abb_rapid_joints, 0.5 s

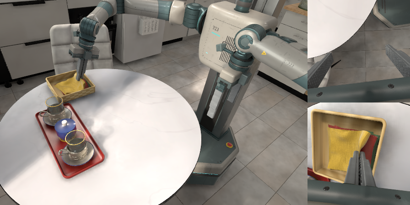R joints 89 61 -92 99 -104 75 -44, 671 -422 782, 29 -3 -96, -95 9 -30, 2. L joints 101 49 -78 130 108 -100 -6, 439 218 929, 0 0 -100, -100 0 0, 128. Torso joints 540. Camera 1058 428 1409, -58 -50 -64, -72 69 11
T_ROB_R: MoveAbsJ [88.6,60.8,-91.7,99.2,-103.7,74.9,-44.1], vmax, fine, tool0;
T_ROB_R: g_MoveTo 2.4;
T_ROB_L: MoveAbsJ [100.9,49.1,-78.4,130.5,108.3,-100.2,-6.2], vmax, fine, tool0;
T_ROB_L: g_MoveTo 128.0;
Set_torso [540.0];

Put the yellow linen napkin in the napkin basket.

T_ROB_R: MoveAbsJ [88.8,59.3,-91.8,96.6,-101.0,77.1,-45.9], vmax, fine, tool0;
T_ROB_R: g_MoveTo 4.3;
